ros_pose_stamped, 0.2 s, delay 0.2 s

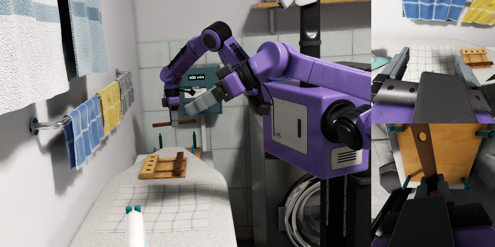R 309 -613 184, 0 1 -100, -16 -99 -1, 21. L 500 190 420, 72 -51 -47, -58 -82 0, 94. Base. Camera 852 1120 612, -32 -92 -23, -94 34 -7
right_pose: {position: {x: 0.3086, y: -0.6133, z: 0.1842}, orientation: {x: -0.997, y: 0.079, z: -0.002, w: 0.005}}
right_gripper: {position: 0.0210}
left_pose: {position: {x: 0.4999, y: 0.1904, z: 0.4202}, orientation: {x: 0.816, y: -0.258, z: 0.493, w: 0.156}}
left_gripper: {position: 0.0940}
base: {forward: 0.0000, left: 0.0000, turn_left: 0.000}

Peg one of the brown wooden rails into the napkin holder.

right_pose: {position: {x: 0.2765, y: -0.7000, z: 0.1635}, orientation: {x: -0.984, y: 0.177, z: -0.003, w: 0.000}}
right_gripper: {position: 0.0000}
left_pose: {position: {x: 0.5000, y: 0.1906, z: 0.4199}, orientation: {x: 0.816, y: -0.258, z: 0.493, w: 0.156}}
